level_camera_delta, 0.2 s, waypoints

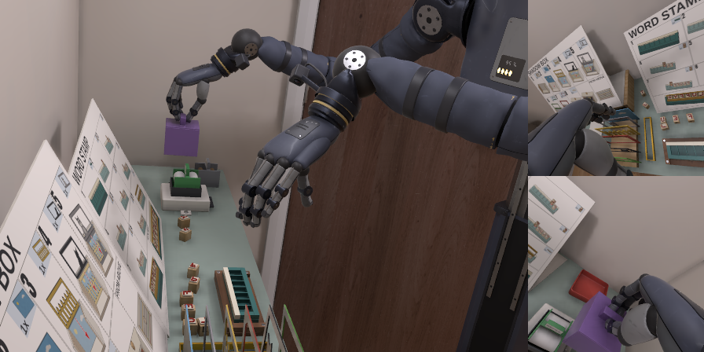R -144 366 1334, -15 99 -2, -97 -15 -18, 9, tips 16 36 124, 22 60 126, 4 59 126, -13 53 122, -28 55 109. L 60 326 767, 0 100 0, 78 0 62, 96, tips 15 12 123, 21 -106 124, 4 -106 125, -13 -107 122, -28 -104 102. Base. Camera 564, 4 35 94, 99 -12 0

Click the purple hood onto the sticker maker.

R517501459500499500491t502520492i499488496m500493497r500500500l500500500 L500500500 B500500500
